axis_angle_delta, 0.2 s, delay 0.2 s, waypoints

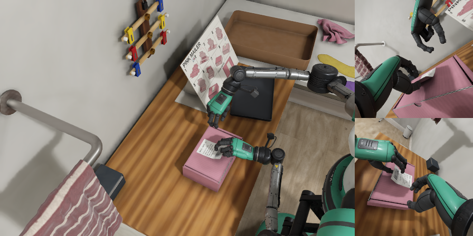R 554 -157 157, 0 4 -100, 29 96 4, 30, tips 15 24 125, 24 69 126, 6 69 125, -10 40 66, -22 40 59. L 497 -56 118, 72 21 -66, -66 -10 -75, 25, tips 16 -25 125, 24 -65 126, 6 -65 125, -10 -40 66, -21 -39 59. Base. Camera 290 599 1195, 32 -53 -79, -87 -48 -4

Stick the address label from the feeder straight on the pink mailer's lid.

right position: 0.6 4.0 0.1; rotation: -0.26 -0.08 0.96 2.6; gripper: 3.1; thumb: 0.0 0.0 0.0; middle: 0.0 0.1 0.1; ring: 0.0 0.0 0.0; little: 0.0 0.0 0.0
left position: -0.1 0.1 -0.2; thumb: -0.1 0.0 0.0; index: 0.0 0.0 -0.1; ring: 0.0 0.0 0.0; little: -0.1 0.0 0.0
base: 0.0 0.0 0.0
